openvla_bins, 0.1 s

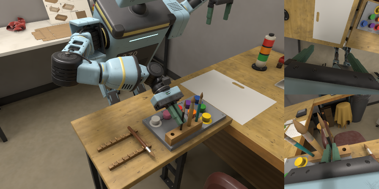R 138 94 739, 48 83 -28, -83 33 -45, 7. L 354 -354 971, 0 80 59, -83 33 -45, 110. Base. Camera 610, 0 -80 -59

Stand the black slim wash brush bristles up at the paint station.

128 128 128 129 127 127 41 128 128 128 128 128 128 255 128 128 128
